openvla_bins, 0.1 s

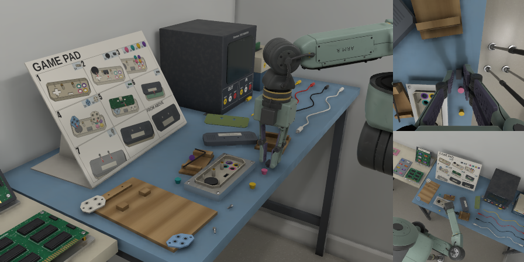R 176 61 994, -3 91 41, 85 24 -47, 20. Base. Camera 487, 0 -91 -41

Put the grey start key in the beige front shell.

128 128 128 128 128 128 18 128 128 128
